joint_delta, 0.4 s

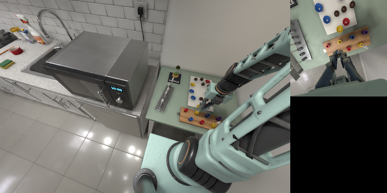R joints 13 13 -5 134 2 33 -14, 350 -101 164, 0 0 -100, -9 -100 0, 12. Torso joints 450. Camera -14 155 722, 51 15 -85, 29 -96 0

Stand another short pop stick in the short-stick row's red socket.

R585525481527518449380496
